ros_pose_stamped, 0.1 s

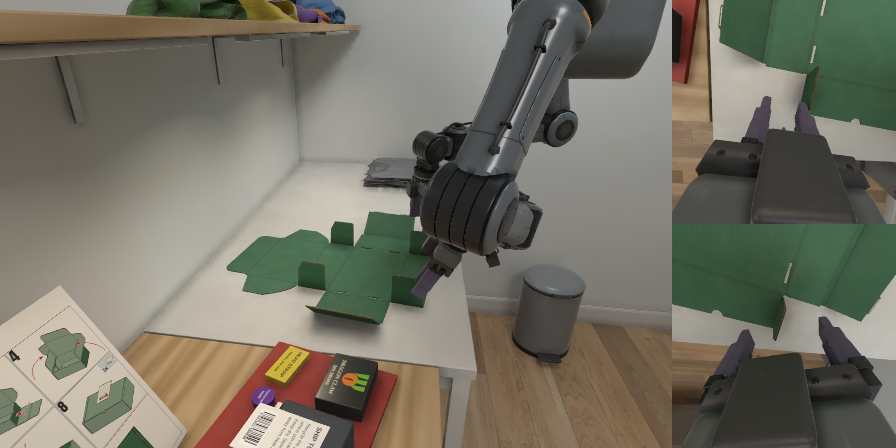R 259 -127 106, 6 -4 -100, 47 -88 6, 94. L 218 151 81, 46 6 -89, 2 -100 -6, 36. Base. Camera 135 913 582, 30 -85 -42, -95 -32 -3
right_pose: {position: {x: 0.2594, y: -0.1269, z: 0.1061}, orientation: {x: 0.970, y: 0.242, z: 0.022, w: 0.027}}
right_gripper: {position: 0.0937}
left_pose: {position: {x: 0.2175, y: 0.1512, z: 0.0806}, orientation: {x: -0.971, y: -0.002, z: -0.236, w: 0.033}}
left_gripper: {position: 0.0364}
base: {forward: 0.0000, left: 0.0000, turn_left: 0.000}

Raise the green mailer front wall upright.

right_pose: {position: {x: 0.2590, y: -0.1165, z: 0.1061}, orientation: {x: 0.961, y: 0.275, z: 0.024, w: 0.020}}
left_pose: {position: {x: 0.2117, y: 0.1388, z: 0.0802}, orientation: {x: -0.963, y: -0.001, z: -0.267, w: 0.022}}
base: {forward: -0.0001, left: 0.0000, turn_left: 0.000}
